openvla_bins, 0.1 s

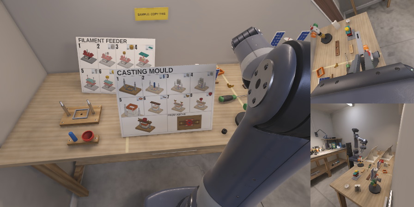R 424 -79 568, 70 43 57, 10 73 -68, 15. Base. Head -5 47. Camera 1510, 0 -68 -73

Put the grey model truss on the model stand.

134 130 128 128 128 128 1 128 128 128 128 128
